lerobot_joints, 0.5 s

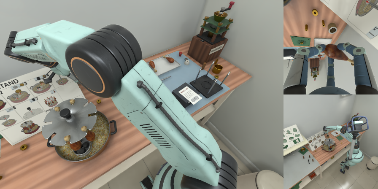R joints -29 36 66 -39 73 57, 602 173 235, 30 -46 -84, 89 -18 41, 35, tips 0 -23 146, 24 14 146, -21 13 146. Torso joints 286. Base. Head -32 52. Camera 36 170 670, 52 -33 -79, -53 -85 0
{"j1.pos": -28.8, "j2.pos": 36.4, "j3.pos": 66.1, "j4.pos": -38.6, "j5.pos": 72.8, "j6.pos": 57.3, "grip.pos": 25, "thumb_x.pos": 0.0, "thumb_y.pos": -23.5, "thumb_z.pos": 146.2, "index_x.pos": 24.1, "index_y.pos": 14.3, "index_z.pos": 145.9, "middle_x.pos": -21.5, "middle_y.pos": 12.8, "middle_z.pos": 146.0, "t1.pos": 286.0, "forward.pos": 0.0, "left.pos": 0.0, "turn_left.pos": 0.0, "pan.pos": -32.0, "tilt.pos": 51.9}

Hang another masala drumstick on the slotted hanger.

{"j1.pos": -42.2, "j2.pos": 42.2, "j3.pos": 60.4, "j4.pos": -47.2, "j5.pos": 79.5, "j6.pos": 76.8, "grip.pos": 14, "thumb_x.pos": 0.0, "thumb_y.pos": -10.4, "thumb_z.pos": 140.8, "index_x.pos": 7.1, "index_y.pos": 3.3, "index_z.pos": 137.9, "middle_x.pos": -5.7, "middle_y.pos": 2.9, "middle_z.pos": 138.5, "t1.pos": 286.0, "forward.pos": 0.0, "left.pos": 0.2, "turn_left.pos": 0.0, "pan.pos": -31.9, "tilt.pos": 51.9}
